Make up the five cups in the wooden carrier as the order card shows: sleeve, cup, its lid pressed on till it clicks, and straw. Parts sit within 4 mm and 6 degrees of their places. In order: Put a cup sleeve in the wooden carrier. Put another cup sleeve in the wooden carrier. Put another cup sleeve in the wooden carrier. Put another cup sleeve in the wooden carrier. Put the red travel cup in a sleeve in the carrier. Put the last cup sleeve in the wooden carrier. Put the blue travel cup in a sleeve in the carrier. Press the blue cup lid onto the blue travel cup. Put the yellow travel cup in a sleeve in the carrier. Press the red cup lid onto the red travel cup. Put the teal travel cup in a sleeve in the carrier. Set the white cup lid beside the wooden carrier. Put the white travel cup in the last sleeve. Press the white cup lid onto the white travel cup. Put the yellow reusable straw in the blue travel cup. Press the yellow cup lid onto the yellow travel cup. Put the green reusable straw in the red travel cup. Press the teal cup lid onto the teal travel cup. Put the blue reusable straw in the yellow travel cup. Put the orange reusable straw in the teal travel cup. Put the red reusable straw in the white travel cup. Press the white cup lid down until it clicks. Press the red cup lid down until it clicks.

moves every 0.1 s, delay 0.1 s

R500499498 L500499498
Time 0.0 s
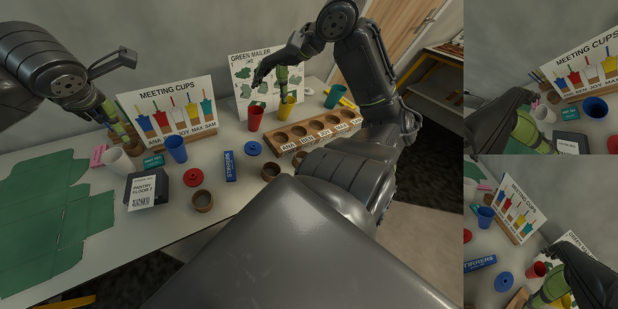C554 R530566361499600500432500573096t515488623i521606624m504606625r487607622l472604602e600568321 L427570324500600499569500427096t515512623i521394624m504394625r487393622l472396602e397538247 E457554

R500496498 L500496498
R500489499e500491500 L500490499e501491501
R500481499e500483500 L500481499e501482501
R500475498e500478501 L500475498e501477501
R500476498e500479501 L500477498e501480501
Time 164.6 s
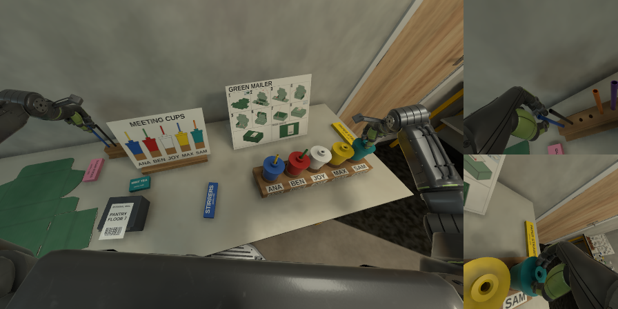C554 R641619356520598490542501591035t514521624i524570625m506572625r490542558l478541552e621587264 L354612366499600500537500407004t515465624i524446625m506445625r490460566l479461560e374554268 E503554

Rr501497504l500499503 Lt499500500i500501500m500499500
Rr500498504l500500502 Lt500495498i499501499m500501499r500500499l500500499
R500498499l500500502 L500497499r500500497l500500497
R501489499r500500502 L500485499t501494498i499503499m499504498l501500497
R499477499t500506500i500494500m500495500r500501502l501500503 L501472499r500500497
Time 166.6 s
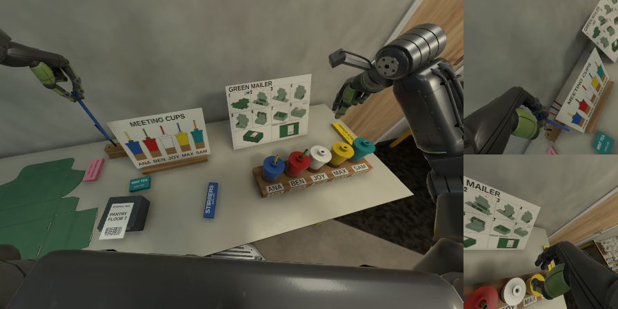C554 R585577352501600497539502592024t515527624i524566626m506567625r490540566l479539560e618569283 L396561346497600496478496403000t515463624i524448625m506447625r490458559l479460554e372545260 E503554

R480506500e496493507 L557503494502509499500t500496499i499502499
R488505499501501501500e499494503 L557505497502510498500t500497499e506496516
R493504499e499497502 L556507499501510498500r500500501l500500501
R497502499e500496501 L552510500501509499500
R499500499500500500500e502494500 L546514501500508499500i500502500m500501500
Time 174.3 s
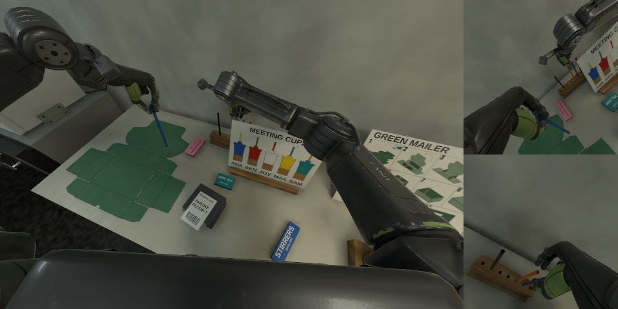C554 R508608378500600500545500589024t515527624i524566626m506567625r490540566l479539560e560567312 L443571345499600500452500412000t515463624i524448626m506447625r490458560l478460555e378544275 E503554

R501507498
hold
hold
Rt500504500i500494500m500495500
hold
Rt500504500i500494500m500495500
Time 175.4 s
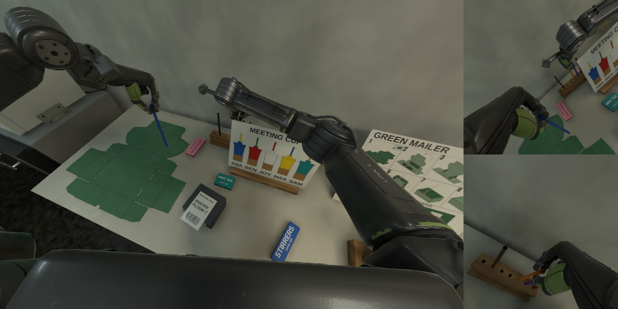C554 R508611378500600500545500589004t515536624i524554626m506556625r490540566l479539560e560569311 L443571345499600500452500412000t515463624i524448626m506447625r490458560l478460555e378544275 E503554

Rt500504500i500496499m500495500
Rt500501499m500500499
Rt500505498i499497499m500498498r500500498l500500498
Rt500506498r500500497l501500497
R501497499r500500497
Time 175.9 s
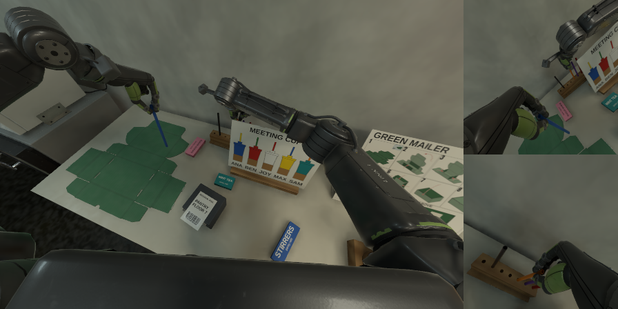C554 R508611378500600500545500589000t515537624i524550625m506555625r490540565l478539559e560569311 L443571345499600500452500412000t515463624i524448626m506447625r490458560l478460555e378544275 E503554

R501486499m500497499r500500497l501500497
R501472499t500504499r500500497
R501458499l500500498
R501449498r500501498l500501498e498471505
R501445498
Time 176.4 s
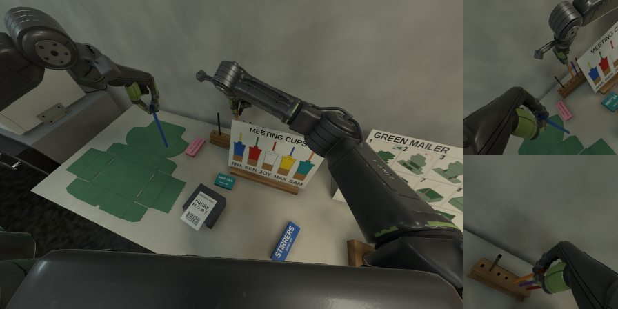C554 R508595378500600500545500589000t515538624i524550625m506554625r490540561l479539555e560560313 L443571345499600500452500412000t515463624i524448626m506447625r490458560l478460555e378544275 E503554

R502445498
R502445498
R503445498500499500500t500505499r500501499e495463500
R506447498500498499500e499457498
R510449497500497500500e503458496
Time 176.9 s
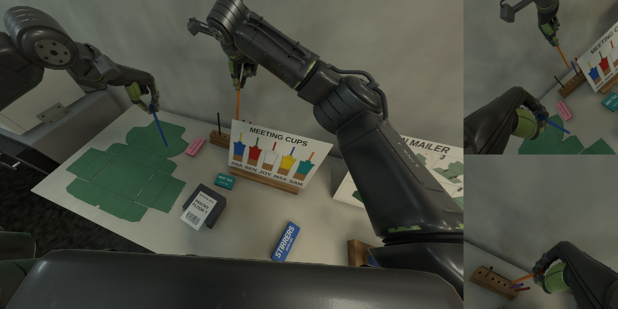C554 R509565378500600500544500590000t515538624i524550625m506555625r490542559l479540554e559541314 L443571345499600500452500412000t515463624i524448626m506447625r490458560l478460555e378544275 E503554

R520457494500496500500e516465494
R531466490500495500500e530472492
R539469488500495500500e538474489
R543469487500496500500e538480487
R544468487500496500500e535486487
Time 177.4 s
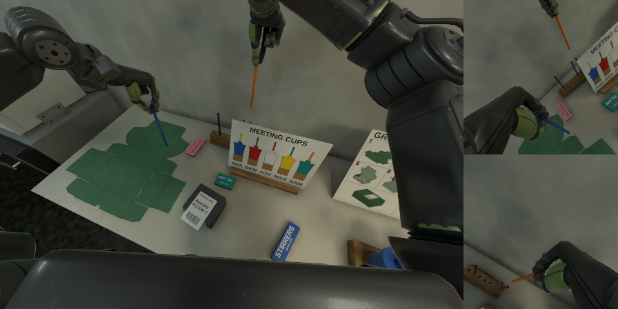C554 R526545373500600501537499593000t515538624i524550625m506555625r490542559l479540554e575525308 L443571345499600500452500412000t515463624i524448626m506447625r490458560l478460555e378544275 E503554

R543470487500496500500e532490487 Lt501497500i499503499m500502499
R540473488500496500500 L500499499
R536481489499496500500
R527494492500497500500 Lt501495499m500503499
R517506495500498500500
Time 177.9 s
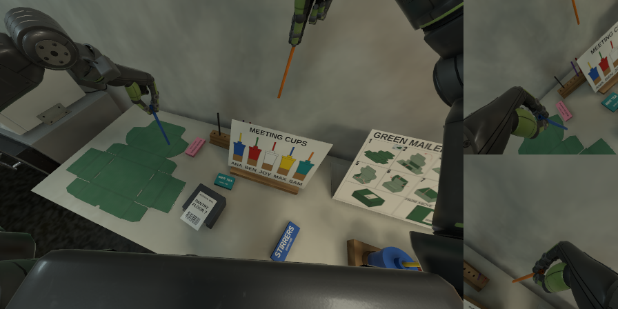C554 R545534368500600501530499595000t515538624i524550625m506555625r490542559l479540554e591523302 L443571345499600500452500412000t515463625i524449626m506447625r490458560l478460555e378544275 E503554

R508507497t500505498i500499500m500496498
hold
hold
hold
hold
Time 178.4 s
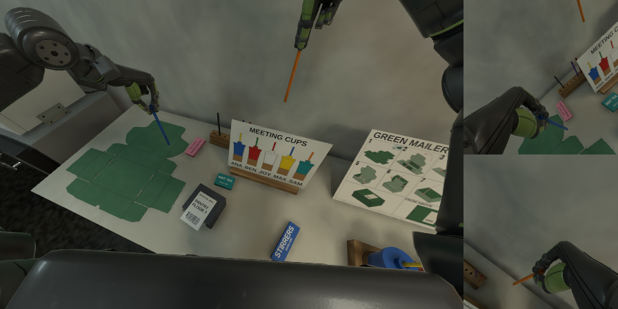C554 R547536368500600500529500596000t515538624i524550625m506554625r490542559l479540554e593524301 L443571345499600500452500412000t515463625i524449626m506448625r490458560l478460555e378544275 E503554

hold
B499498498
B497491492
B494482483
B491472474
B488463467
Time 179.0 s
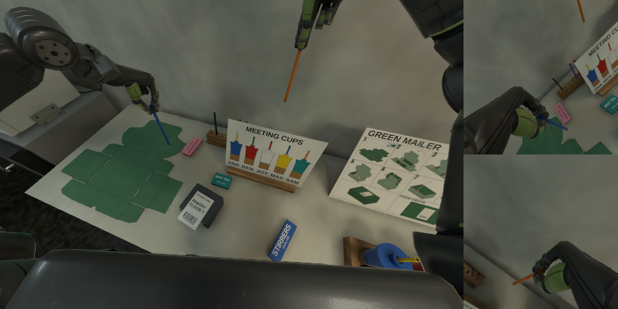C554 R548536367501600500529500596000t515538624i524550625m506554625r490542559l479540554e599524299 L444571345500600500452500412000t515463625i524449626m506448625r490458560l478460555e383544275 E503554

B485456460
B482450453
B480445448
B479441445
B478438442
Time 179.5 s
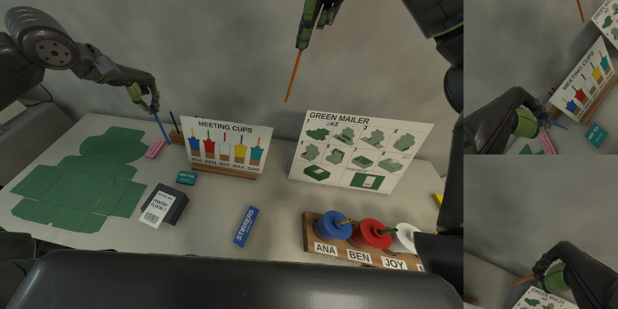C554 R548536367500600500529500596000t515538624i524550625m506554625r490542559l479540554e594524301 L443571345499600500452500412000t515463625i524449626m506448625r490458560l478460555e378544274 E503554

B477437441
B477438441
B477439443
B479442446
B481447450
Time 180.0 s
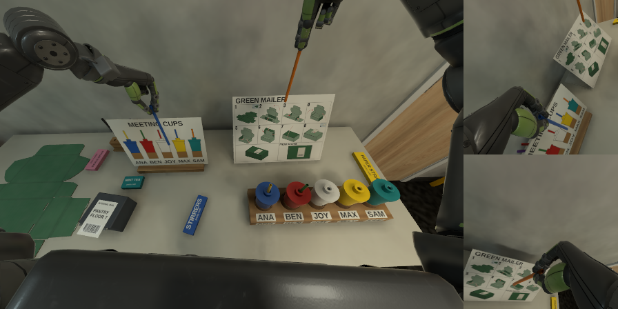C554 R547536367500600500529500596000t515538624i524550625m506554625r490542559l479540554e597524298 L442571345499600500452499412000t515463625i524449626m506448625r490458560l478460555e381544276 E503554

B483452455
B486459462
B489467469
B492476477
B495485486
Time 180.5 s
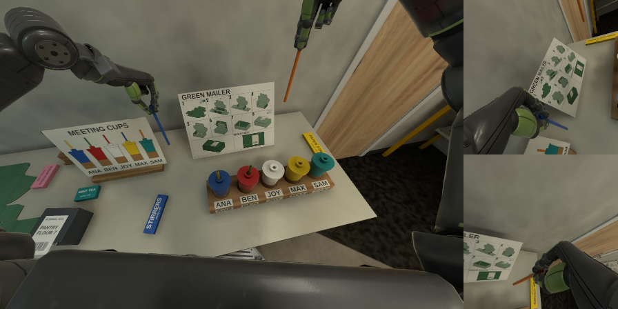C554 R547536368500600500529500596000t515538624i524550625m506554625r490542559l479540554e593524301 L442571345498600500452499412000t515463625i524449626m506448625r490458560l478460555e377544276 E503554

hold
hold
hold
hold
hold
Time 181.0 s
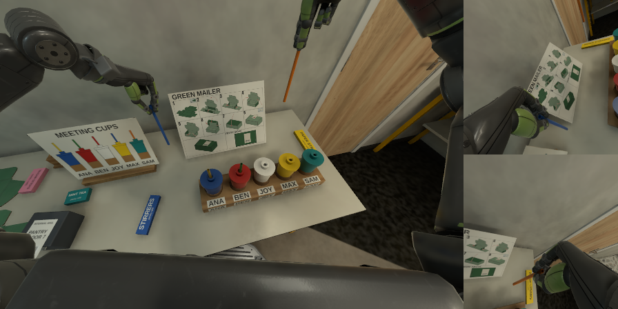C554 R547536368500600500529500596000t515538624i524550625m506554625r490542559l479540554e594524301 L443571345499600500452500412000t515463625i524449626m506448625r490458560l478460555e378544275 E503554

hold
L512490497
L522484497500501500500
L536485495500503499500
L548489494501504499500
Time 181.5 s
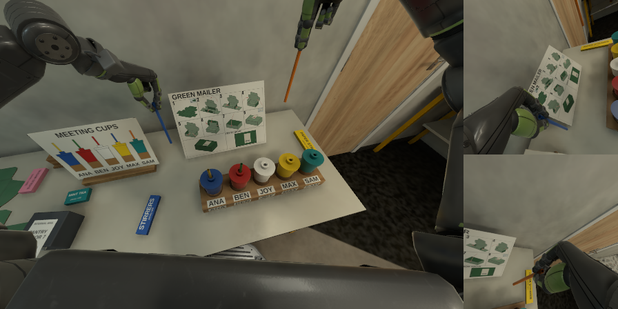C554 R547536368500600500529500596000t515538624i524550625m506554625r490542559l479540554e593524302 L449567345499600500451500413000t515463625i524449626m506448625r490458560l478460555e381542281 E503554

L555493493501504499500
Rt501505499 L557495492501504499500e528490533
L557497492501504499500e531489532
L556498492501504499500e536491532
L555498492501504499500e538492530
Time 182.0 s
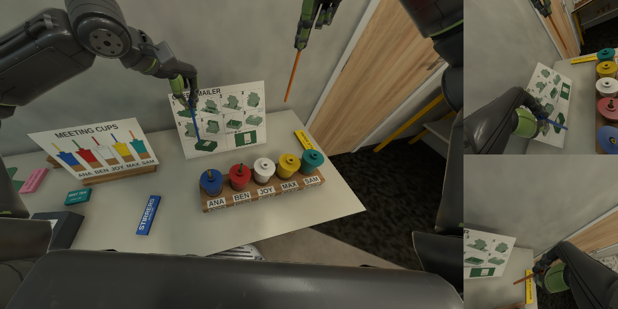C554 R547536367500600500529500596000t516538624i524550625m506554625r490542559l479540554e593524301 L479565341501600502445502417000t515463625i524449626m506448625r490458560l478460555e397537299 E503554

L554498492501504499500e540491527
L555498493501504498500
L555499492500503498500
L555499492500503499500
L555498493501504499500
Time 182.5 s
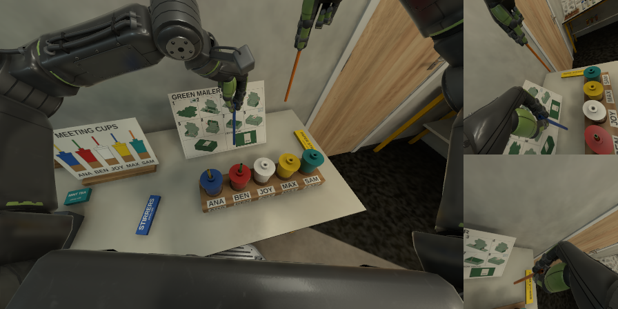C554 R547536367500600500529500596000t516538624i524550625m506554625r490542559l479540554e593524301 L509564338503600502439503421000t515463625i524449626m506448625r490458560l478460555e421533312 E503554

L554498492501504498500
L554499492501504498500t500495498e546494508
L554500492501504498500t500494498i499503499
L552500493501504498500r500500499
L547503494501503499500l501500499
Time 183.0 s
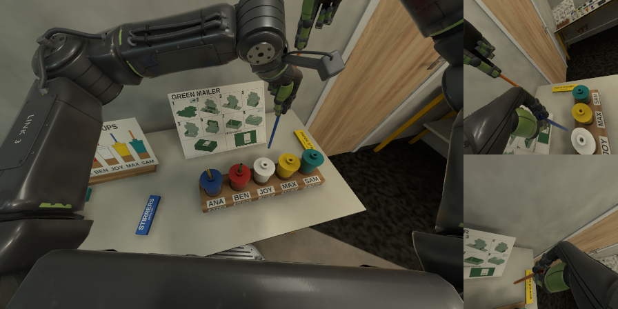C554 R547536367500600500529500596000t516538624i524550625m506554625r490542559l479540554e592524301 L540564335505600503433506426000t515463624i524448626m506447625r490458560l478460555e448530317 E503554

L540506494501503499500
R498499499 L529508495e525498497
L518508497500501499500e515492496
L510506498500501499500e508493497
L505505498e504496498
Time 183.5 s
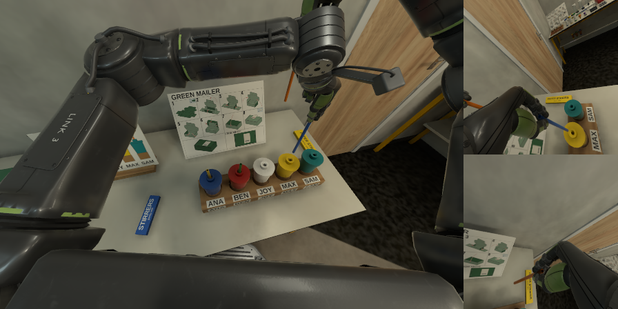C554 R547536367500600500529500596000t516538624i524550625m506554625r490542559l479540554e592524301 L557568333506600503430506428000t515463624i523448626m506447625r490458559l479460554e460529315 E503554

L502503498e502494498
Le500494498
hold
hold
hold
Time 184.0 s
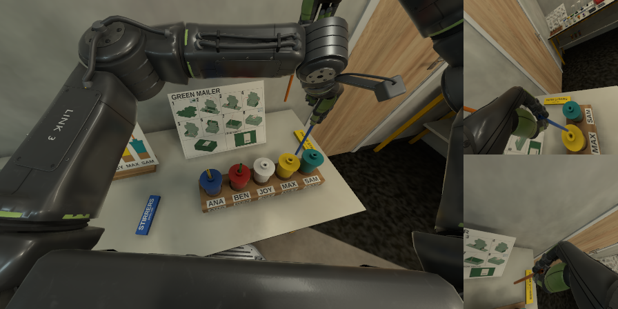C554 R547536367500600500529500596000t516538624i524550625m506554625r490542559l479540554e592524301 L559570333506600503430507429000t515463624i523448626m506447625r490458559l479460554e461526314 E503554

hold
hold
hold
L497499499
hold
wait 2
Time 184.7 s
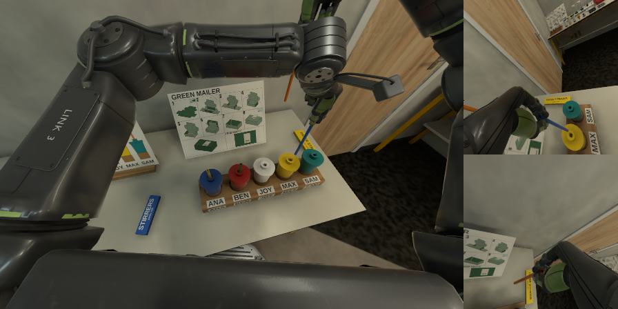C554 R547536367500600500529500596000t516538624i524550625m506554625r490542559l479540554e592524301 L558570333506600503430507429000t515463624i523448626m506447625r490458559l479460554e461526315 E503554

L493504497
L489509495
Rt499505498 L491511496
L496511498
L499511499
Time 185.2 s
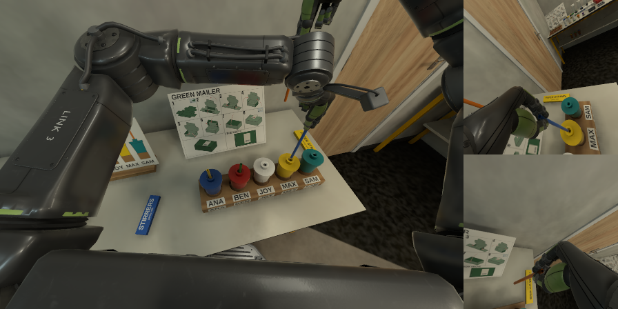C554 R547536367500600500529500596000t516538624i524550625m506554625r490542559l479540554e592524301 L555575332506600503430507429000t515463624i523448626m506447625r490458559l479460554e458529316 E503554

L500510499
L499509499
L498508499
L498505499
hold
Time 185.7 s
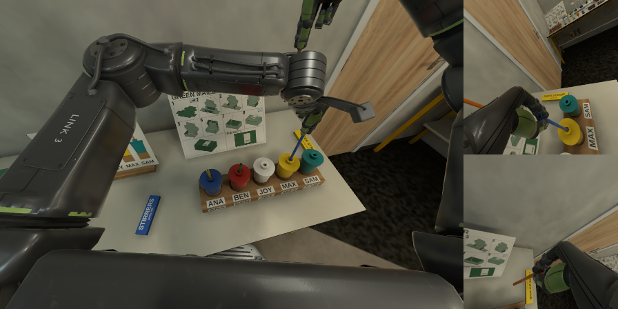C554 R547536367500600500529500596000t516538624i524550625m506554625r490542559l479540554e592524301 L555580332506600503430507429000t515463624i523448626m506447625r490458559l479460554e458531316 E503554

hold
hold
L502515501499500501500
L505533502498500502500
L504543502e508537504
L500544501500500501500e503548504
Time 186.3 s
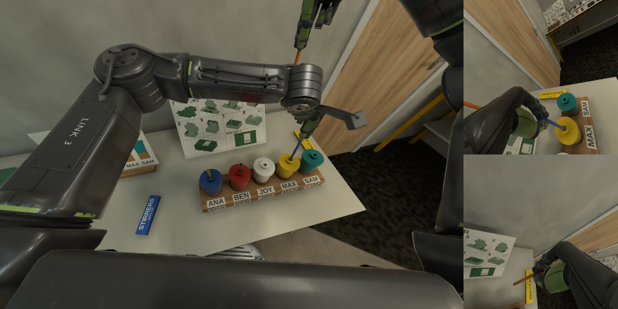C554 R547536367500600500529500596000t516538624i524550625m506554625r490542559l479540554e592524302 L557589333504600501430504429000t515463624i523448626m506447625r490458559l479460554e461540318 E503554

Re499501501 L498540499e500541502
L498532499e499533499
L498523499e498525499
L498515499e498517499
L498509499t500498499i500499500m500499500r500500501l500500501e500512499
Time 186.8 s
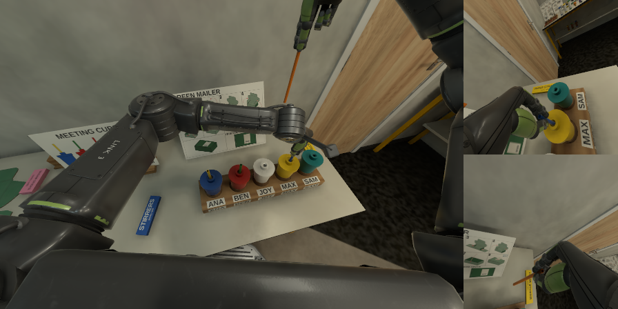C554 R547536367500600500529500596000t516538624i524550625m506554625r490542559l479540554e592524301 L557608333504600501430504429000t515463624i523448626m506447625r490458559l479460554e460557317 E503554

L500502499t500505500i501492500m500492500r500500502l500501504
L499504499t500509500i501487500m500488500r500503504
L499504499t500509500i500486500m500488500r500503504l500500502
L499502499i500492500m500493500r500501503l500500502
L499501499
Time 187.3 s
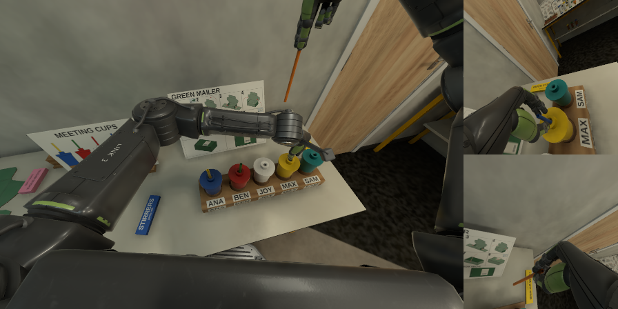C554 R547536367500600500529500596000t516538624i524550625m506554625r490542559l479540554e592524301 L556611334503600501430503429021t515471624i524435626m506435625r490461564l478460557e461559317 E503554

L499500499r500499501
Lr500499501l501500501
L499499499r500499501
hold
Lr500500501
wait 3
R498499499
R496499499
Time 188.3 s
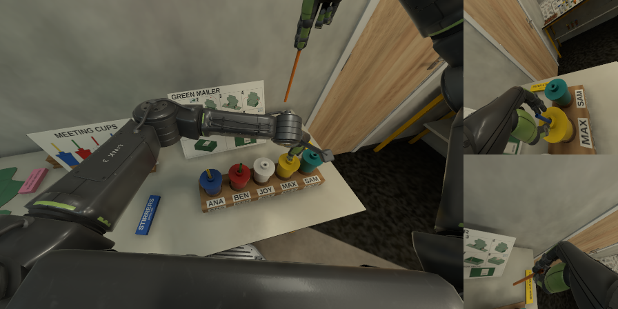C554 R547536367500600500529500596000t516538624i524550625m506554625r490542559l479540554e592524302 L557612334504600502430504429023t515472624i524434626m506434625r490460566l479461559e461560317 E503554

hold
R497499498
hold
hold
R501498499 L499486498
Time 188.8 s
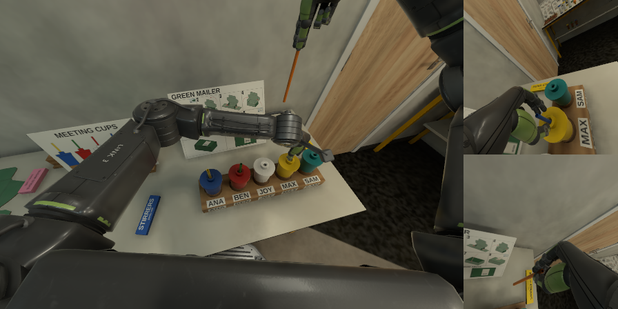C554 R546536367500600500529500596000t516538624i524550625m506554625r490542559l479540554e592524302 L557612334504600502430504429023t515472624i524434626m506434625r490460566l479461559e461559317 E503554

R503497498 L498474498499500499500
R505493495500498500500 L495469499499499499500
R508491491500496500500 L489470500500498500500
R516499485501494500500 L476472502500496501500e482483503
R524511479501491500500 L463475505500494501500e469482504
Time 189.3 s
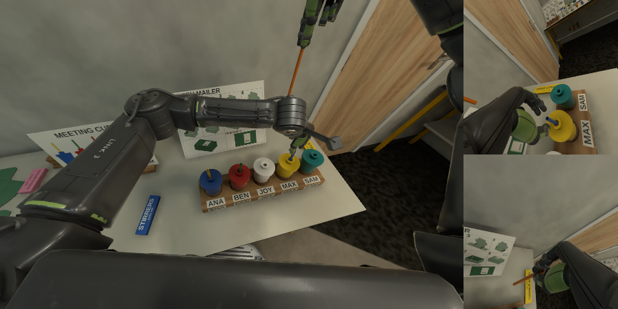C554 R550534365500600500525500597000t516538624i524550625m506554625r490542559l479540554e598525299 L553599334504600501432504427023t515472624i524434626m506434625r490460566l479461559e456552318 E503554

R529521475500489500500 L454478507500493500500
R531527474500489500500e542527472 L450482506499492500500t500501500
R530525474501489500500e541522467 L449481507500492500500
R530528474500488500500 L448483508500492501500
R531528474499488501500 L448485509500491501500
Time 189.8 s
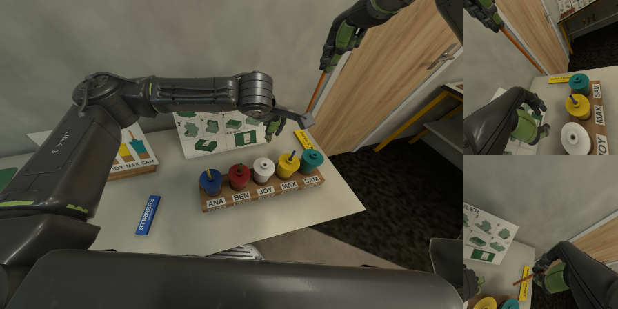C554 R566548352500600502505498600000t516538624i524550625m506554625r490542559l479540554e620538283 L528588338504600502443504418024t515473624i524434626m506434625r490460566l479461559e432546317 E503554

R530528474500489501500 L448486509499491501500
R525527478500491500500 L448487509499492501500
R519525483500492500500 L448487509500492501500e459492483
R512520489500495500500 L448488510500491501500
R506516493500497500500 L447489511500491501500
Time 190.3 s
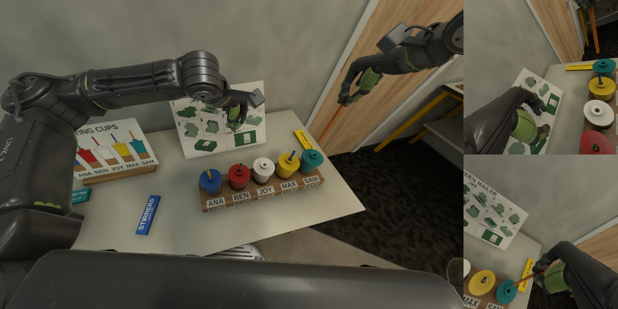C554 R580561342499600502488497599000t516538624i524550625m506554625r490542559l479540554e630546266 L502581343503600502456503410024t515473624i524434626m506434625r490460566l479461559e413543311 E503554

R503511496 L447489512500492500500
R501507498 L448491512500492500500
R500503499500500500500 L448493512499491501500
L448494512499491501500e474497476
L448494513500492501500
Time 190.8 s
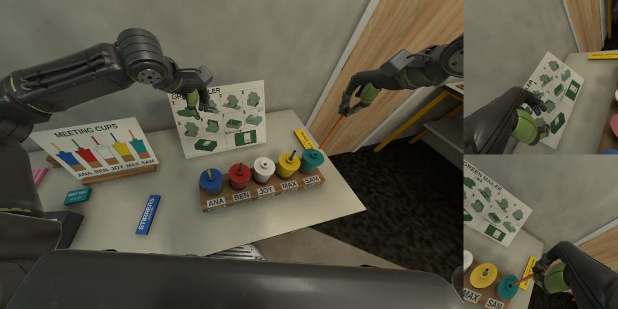C554 R582567340499600502485497599000t516538624i524550625m506554625r490542559l479540554e633548261 L474576349502600502471502404024t515473624i524434626m506434625r490460566l479461559e395543298 E503554

L448495513501492501500
L448498512500491500500
L448499512500491500500
L447500512500491500500
L447501511500491501500
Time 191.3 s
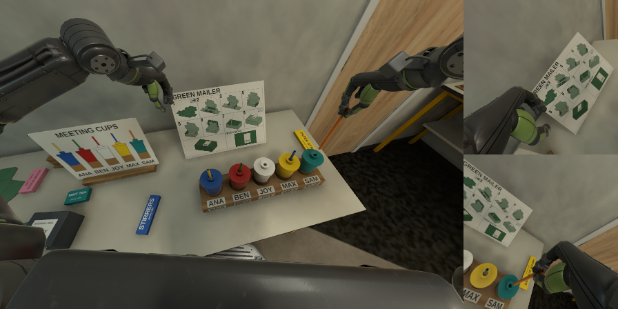C554 R582568340499600502485497599000t516538624i524550625m506554625r490542559l479540554e633548261 L445575356501600502487502401024t515473624i524434626m506434625r490460566l479461559e383544285 E503554

L448503510500491501500
L448504509500492501500e490502482
L448505507500492500500e491500482
R500500498 L448507506500491500500
L448508505500491501500
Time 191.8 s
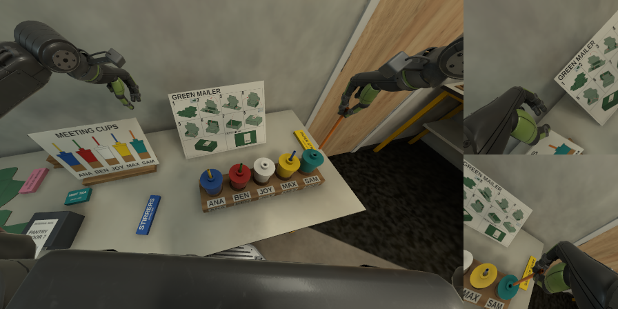C554 R582568340499600502485497599000t516538624i524550625m506554625r490542559l479540554e633548260 L413578362501600501505501400024t515473624i524434626m506434625r490460566l479461559e376546272 E503554

L448508503500491501500
L448510502500491501500
L448510501500492500500
L448511500500492500500
L449512500500491501500
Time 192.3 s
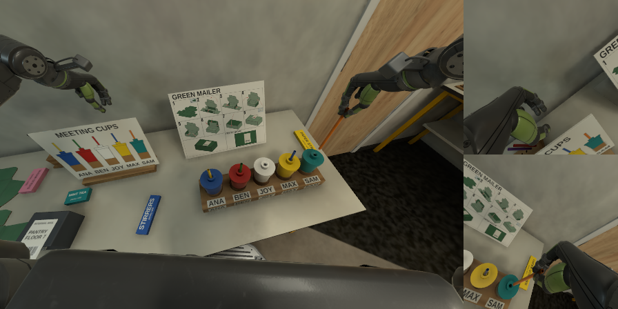C554 R583568340499600502485497599000t516538624i524550625m506554625r490542559l479540554e633548260 L384584364500600500521500402024t515473624i524434626m506434625r490460566l479461559e373548266 E503554

L449513499500491501500
L450513498500492500500
L450515497500492500500
L451516497500492501500e501500503
Rt501504499 L454517497500492501500
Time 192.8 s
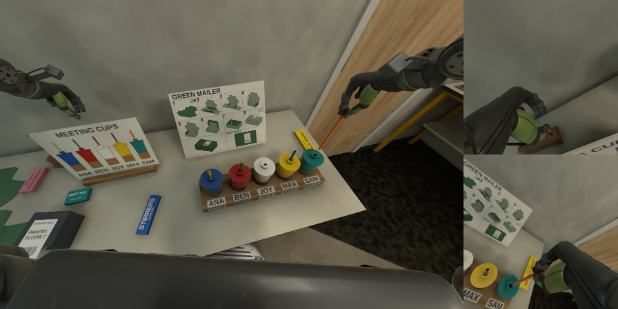C554 R583568340499600502485497599000t516538624i524550625m506554625r490542559l479540554e633548260 L356592363500600499537499407024t515473624i524434626m506434625r490460566l479461559e373550265 E503554

L460517497501493501500
L471518497500495501500
L482515498500497501500
L492508498
L499501498501499500500
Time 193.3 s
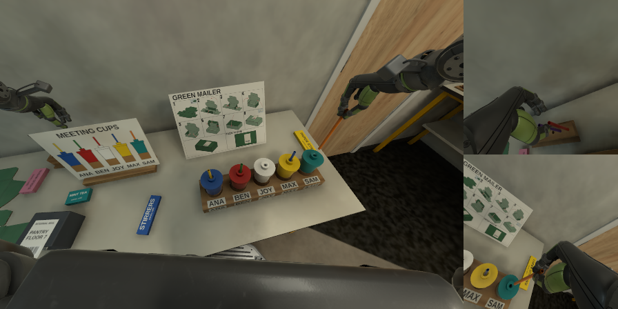C554 R583569340499600502485498599000t516538624i524550625m506554625r490542559l479540554e633548260 L339603362499600499545500411024t515473624i524434626m506434625r490460566l479461559e375552268 E503554

L501498499
hold
hold
Rt499505499
hold
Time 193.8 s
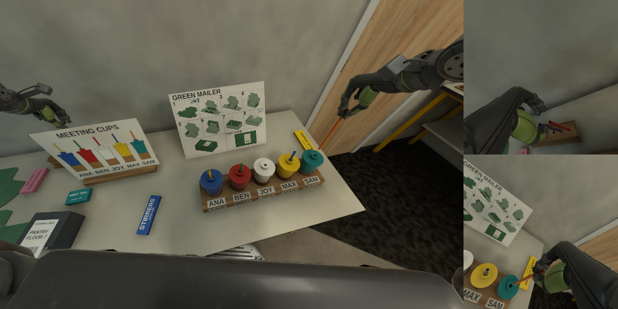C554 R583569340499600502485498599000t516538624i524550625m506554625r490542559l479540554e633548260 L339603362500600500546500411024t515473624i524434626m506434625r490460566l479461559e375552268 E503554

R502499499 L502498499
R503499499 L503498498
L503498498
hold
L501498499
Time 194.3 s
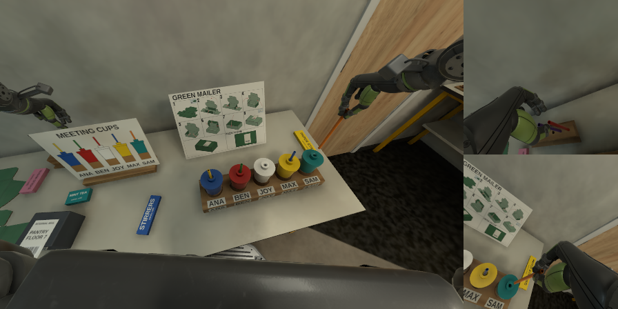C554 R583569340499600502485497599000t516538624i524550625m506554625r490542559l479540554e633548260 L340603362500600500546500411024t515473624i524434626m506434625r490460566l479461559e374552268 E503554

hold
R500503498
R499510496
R499516495
R500516496
R501513497
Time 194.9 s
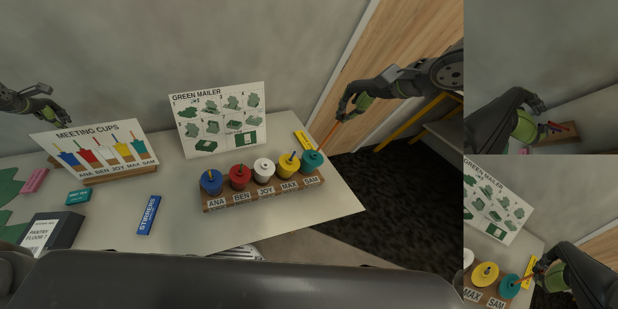C554 R582574339499600502485498599000t516538624i524550625m506554625r490542559l479540554e634550258 L340602362500600500546500411024t515473624i524434626m506434625r490460566l479461559e374552268 E503554

R501511499
R501510499
R500509499
R501507499
R501503499
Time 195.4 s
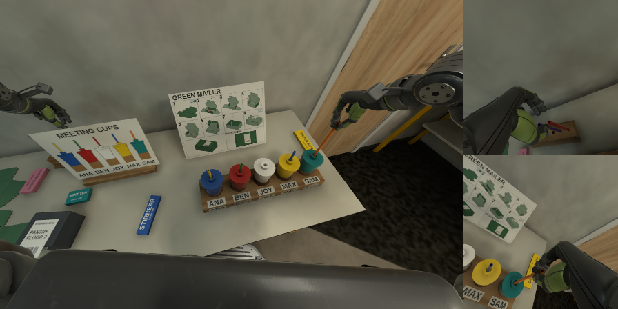C554 R582580339499600502485498599000t516538624i524550625m506554625r490542559l479540554e634551256 L339602362500600500546500411024t515473624i524434626m506434625r490460566l479461559e374552268 E503554

hold
hold
R501516500499500500500 L502508496500500501500
R502533502498500501500 L503518493
R502542501 L502522495
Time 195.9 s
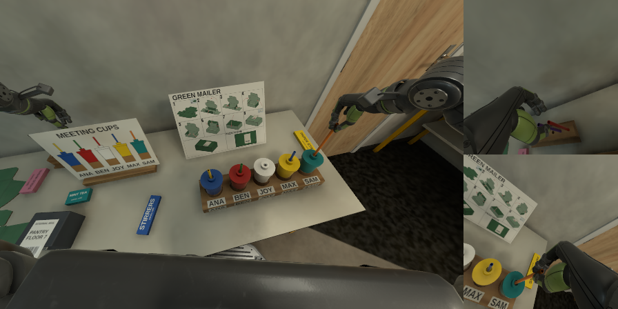C554 R582586339499600501485499599000t516538624i524550625m506554625r490542559l479540554e635553256 L340605361499600500546500411024t515473624i524434626m506434625r490460566l479461559e374553267 E503554

R501544500 L501520498t500496500i500506500m500505500
R501541499 L501512499
R501534499 L501503499t500496500i500506500m500505500
R501523498 Lt500496500i500506500m500505500
R500514498t500504498m500498499 Li500506500m500505500
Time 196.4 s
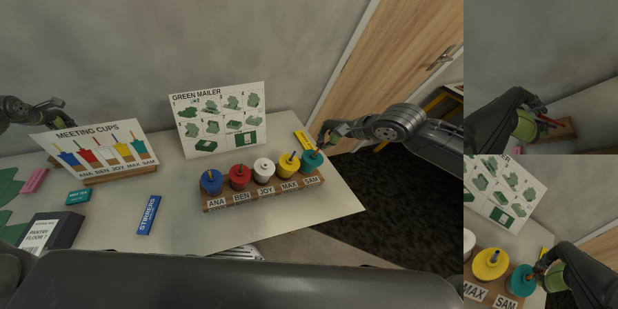C554 R583607340498600500485500599000t516538624i524550625m506554625r490542559l479540554e635557255 L340613360499600500546500411015t515469624i524440626m506439625r490460566l479461559e374555267 E503554

R501508499t500501500i500499500m500499500 Lt500496500i499507499m500505500
R501505499t500499500i500501500m500501500 Lt500496500i499507499m500505500
R500504499t500497500i500504500m500503500 Lt500496500m500505500
R500504499t500495500i500505500m500505500 Lt500496500i500502500m500505500
R501503499t500488500i501515499m500513500r500500502l500500502 Lt500498499m500501499
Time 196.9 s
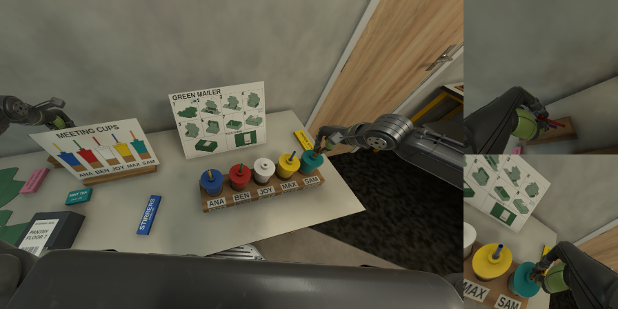C554 R583611340498600500485499599002t516535624i523549625m507557625r490542559l479540554e634558255 L340613360499600500546500411002t515465624i524449625m506446626r490460566l479461559e374555267 E503554

R501502499t499492500i501517501m500509500l500499504 Lt500495498i499502499m500501498r500500498l500500498
R501501499t499496500i500514500 Lr500500497
Ri500506500r500500502l500499504 Lt500494499i499503499m500504499l500500497
Rl500500502 Lr500500497
Rr499500502 Lr500500497l500500498
